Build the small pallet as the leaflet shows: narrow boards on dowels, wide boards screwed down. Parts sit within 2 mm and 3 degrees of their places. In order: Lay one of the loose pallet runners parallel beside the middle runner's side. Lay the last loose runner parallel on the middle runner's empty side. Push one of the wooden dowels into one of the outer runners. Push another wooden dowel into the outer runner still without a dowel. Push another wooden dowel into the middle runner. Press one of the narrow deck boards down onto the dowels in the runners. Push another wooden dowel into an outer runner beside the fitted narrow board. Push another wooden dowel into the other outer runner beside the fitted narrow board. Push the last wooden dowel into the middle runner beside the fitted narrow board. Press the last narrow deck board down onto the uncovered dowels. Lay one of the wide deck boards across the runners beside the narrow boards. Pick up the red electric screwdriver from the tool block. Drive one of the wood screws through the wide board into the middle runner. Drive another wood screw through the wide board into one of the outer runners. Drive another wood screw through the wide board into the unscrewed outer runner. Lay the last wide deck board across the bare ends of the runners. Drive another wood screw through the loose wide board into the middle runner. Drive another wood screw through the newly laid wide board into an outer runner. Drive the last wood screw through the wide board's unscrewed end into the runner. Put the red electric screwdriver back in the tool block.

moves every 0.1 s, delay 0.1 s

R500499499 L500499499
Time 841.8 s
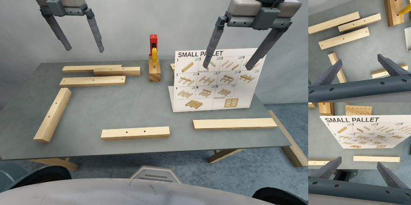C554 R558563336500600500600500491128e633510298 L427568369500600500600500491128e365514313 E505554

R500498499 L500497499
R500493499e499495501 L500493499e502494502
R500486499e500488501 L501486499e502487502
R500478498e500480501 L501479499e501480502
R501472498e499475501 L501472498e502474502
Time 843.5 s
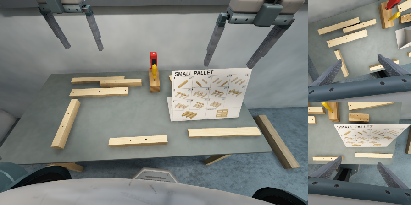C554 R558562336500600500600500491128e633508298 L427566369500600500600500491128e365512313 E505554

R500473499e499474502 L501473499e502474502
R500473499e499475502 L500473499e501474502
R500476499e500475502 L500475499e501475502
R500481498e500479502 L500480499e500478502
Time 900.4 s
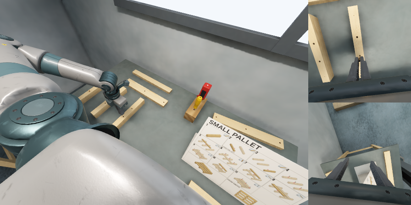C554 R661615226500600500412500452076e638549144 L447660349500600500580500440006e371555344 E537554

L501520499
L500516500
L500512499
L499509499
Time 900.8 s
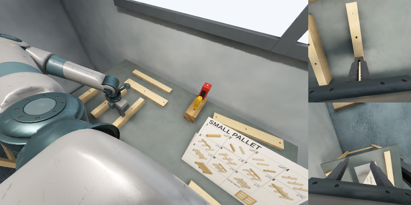C554 R661615226500600500412500452076e638549144 L447665349500600500580500440006e373556346 E537554

L499506499
hold
hold
hold
L499502499500500500510
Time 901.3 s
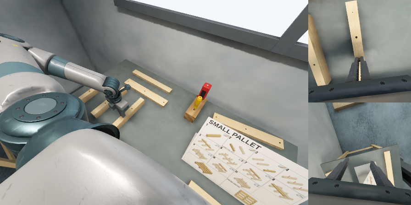C554 R661615226500600500412500452076e638549144 L447667349500600500580501440006e374557348 E537554

hold
hold
hold
L500494499
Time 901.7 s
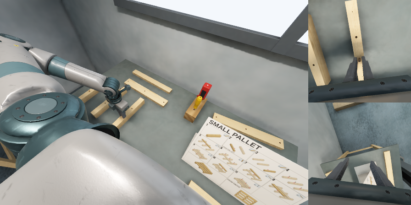C554 R661615226500600500412500452076e638549144 L447668349500600500580501440016e374557348 E537554

L500484499
L497481502
L491485506
L489495507
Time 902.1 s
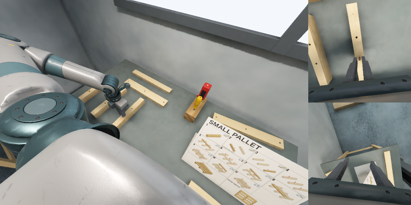C554 R661615226500600500412500452076e638549144 L447664349500600500580501440016e373556346 E537554

L492502505
L496509503
L498514501
L499517500
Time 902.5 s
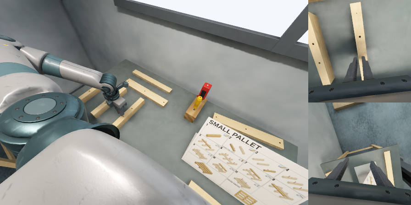C554 R662615226500600500412500452076e639549144 L445664351500600500580500440016e371555344 E537554

L499520500
L499521500
hold
hold
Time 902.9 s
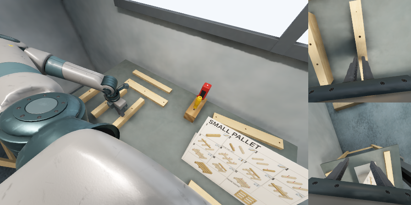C554 R662615227500600500412500452076e638549145 L445667352500600501580500439015e372556346 E537554

hold
hold
L499498499
L503483499
L518472497500500500500
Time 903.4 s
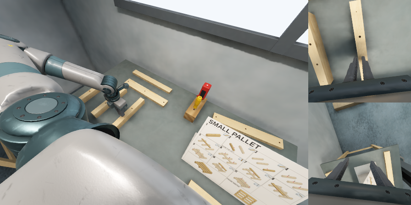C554 R662615227500600500412500452076e639549145 L445667352500600500580500439015e372556346 E537554

L536465495
L552469492
L562476492500499500500
L567480493
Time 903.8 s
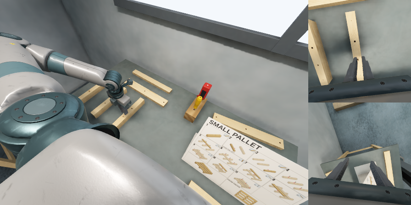C554 R662615226500600500412500452076e639549144 L454658350500600500580500440016e376556350 E537554

L568482492e569511549
L568483492e572508546
L569482492500499500500e576504543
L569482492
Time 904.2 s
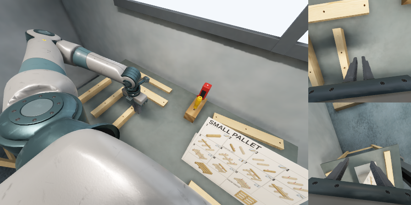C554 R661615226500600500412500452076e638549144 L476652347500600500580500440016e396561365 E537554

L569482491
L568483491
L569483492500499499500
L568483492e575497516
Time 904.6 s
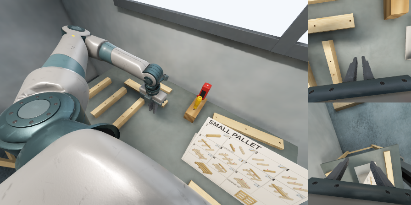C554 R661615226500600500412500452076e638549144 L495647345499600500581501441016e421562376 E537554

L569483492e576496511
L569486491e575495507
L569489491
L569495491
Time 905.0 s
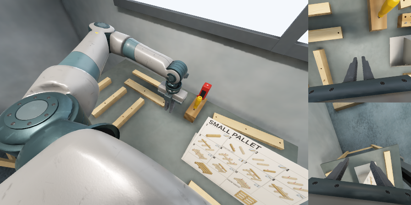C554 R661615226500600500412500452076e638549144 L521642343500600500581500442016e446561381 E537554

L569501491500501499500
L569506490500502499500
L569510490500503499500
L569512490e565509483
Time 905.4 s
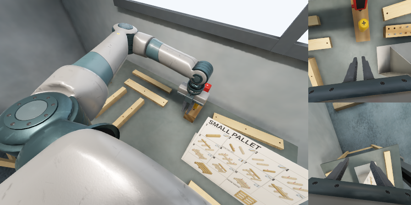C554 R661615226500600500412500452076e638549144 L543641340499600500581500441016e469562379 E537554

L568513490500503499500e565509479
L568513490e563509476
L568514490501503499500e561509473
L568515490
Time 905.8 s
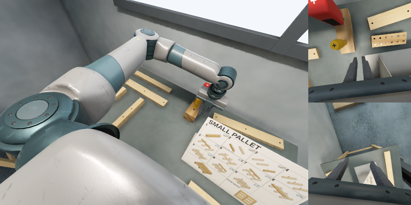C554 R661615226500600500412500452076e637549144 L566645337499600499579500439016e490565373 E537554

L567517489501502499500
L564521487
L559527484
L546532481500498498500
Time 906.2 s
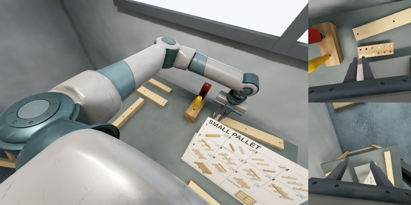C554 R661615226500600500412500452076e637549144 L588651333499600500578501437016e509568363 E537554

L530534480500497498500
L515526485
L505515492501498499500e509508489
hold
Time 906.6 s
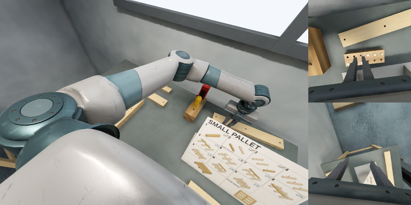C554 R661615226500600500412500452076e637549144 L600661327499600499579500439016e520576352 E537554

hold
hold
L499499500
L499504500
L499513499
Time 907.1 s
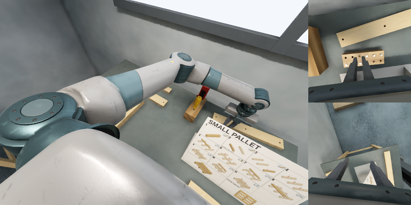C554 R661615226500600500412500452076e637549144 L601663326500600500580500440016e521576352 E537554

L498522499
L498526499
L499521499
L499513499
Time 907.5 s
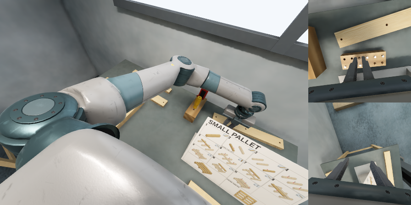C554 R661615226500600500412500452076e637549144 L601668326500600500580500440016e521580350 E537554

hold
hold
hold
hold
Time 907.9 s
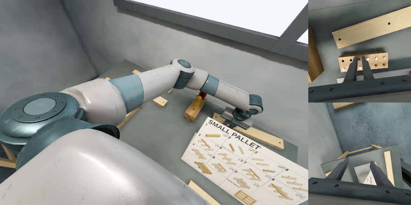C554 R661615226500600500412500452076e637549144 L601672326500600500580500440016e522582349 E537554

hold
hold
L498498500
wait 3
L498499500500500500484
hold
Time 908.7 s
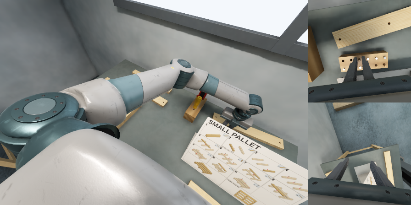C554 R661615226500600500412500452076e637549144 L601672326500600500580500440014e521582349 E537554

hold
hold
L499497500
L499484500
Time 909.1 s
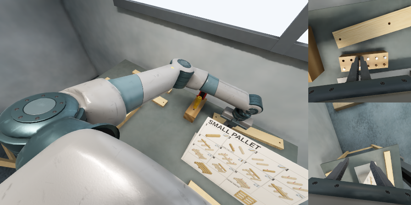C554 R661615226500600500412500452076e637549144 L601672326500600500580500440006e521582349 E537554

L499468500e501482506
L498456500e501473509
L497450501
L494443503
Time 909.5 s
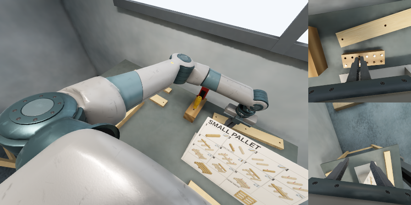C554 R661615226500600500412500452076e637549144 L601662326500600500580500440006e521577351 E537554

L488439507
L471447511
L454459516e462475533
L439476518e452484536
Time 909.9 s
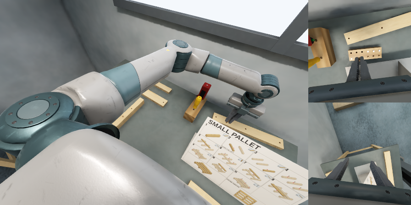C554 R661615226500600500412500452076e637549144 L596645329500600500580500440006e517567357 E537554

L432488519e444490536
L428498518
L427503517
L427506517
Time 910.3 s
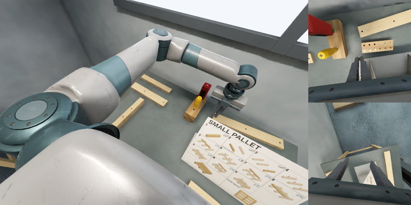C554 R661615226500600500412500452076e637549144 L578640334501600500580499440006e500562369 E537554

L427507517
L427507517e435501519
L427507517e433499516
L428506517
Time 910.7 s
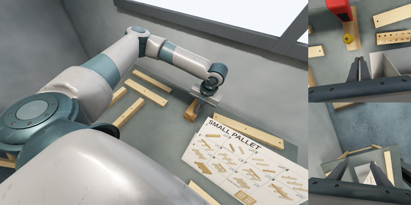C554 R661615226500600500412500452076e637549144 L552643340501600500580500440006e479563377 E537554

L427506517
L427506517
L428506518
L428506517e424496497
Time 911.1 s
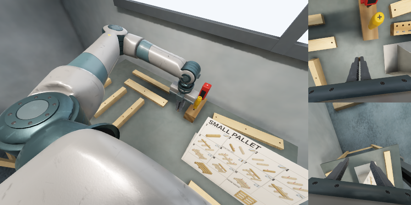C554 R661615226500600500412500452076e638549144 L529645346501600500580500440006e455563381 E537554

L428507517e424495492
L428507517e424495487
L428506517e422495482
L428506517e422495477
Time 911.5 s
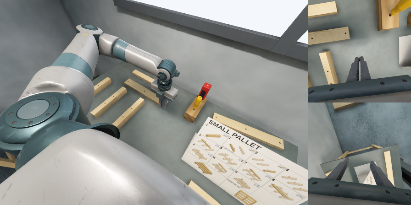C554 R661615226500600500412500452076e638549144 L507647352500600500580500440006e430562378 E537554

L428506517e424491473
L428506518
L428506517
L428506517
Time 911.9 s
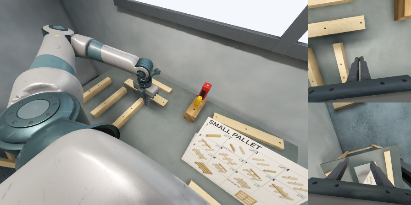C554 R661615226500600500412500452076e638549144 L487649357501600500580500440006e405559370 E537554

L428506517
L428506518
L428507517
L428507517
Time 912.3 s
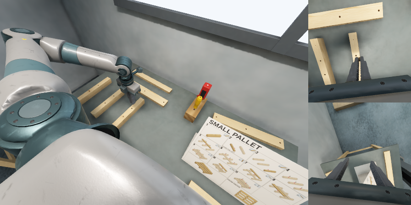C554 R661615226500600500412500452076e638549144 L461651364500600500580499440006e383556356 E537554

L429506517
L429506517
L428506517
L428506518
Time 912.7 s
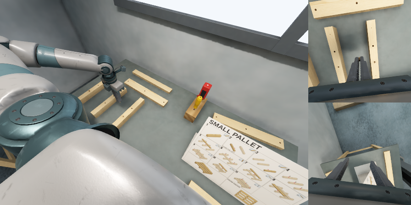C554 R661615226500600500412500452076e638549144 L438653369500600500580499440006e368552341 E537554

L429506517e475491462
L438509515e481495471
L449513512
L467511507
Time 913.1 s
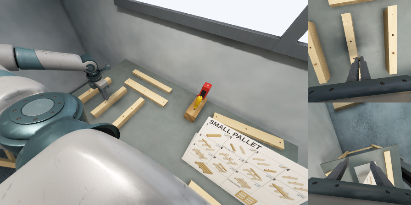C554 R662614226500600500412500452076e639549144 L417656375500600500580499440006e360549328 E537554

hold
hold
hold
hold
hold
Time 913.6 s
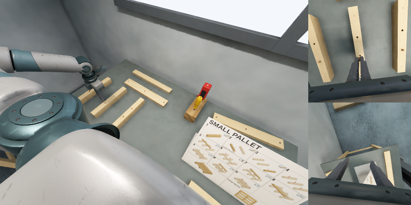C554 R662615226500600500412500452076e639549144 L411659376500600500580500440006e358548325 E537554

hold
hold
L501500499
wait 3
L500509499
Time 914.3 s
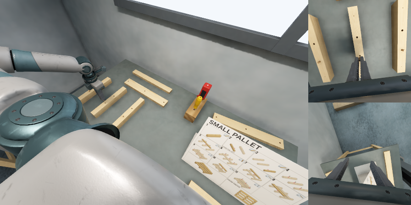C554 R662615226500600500412500452076e639549144 L411659376500600500580500440006e358548325 E537554

L500518498
L500521499
L500517499
L499512499
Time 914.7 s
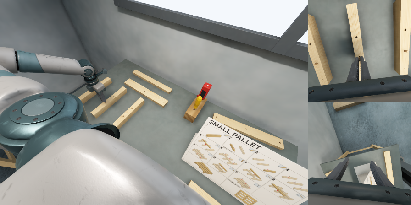C554 R662615226500600500412500452076e639549144 L411663376500600500580500440006e359549328 E537554

L500509499
hold
hold
hold
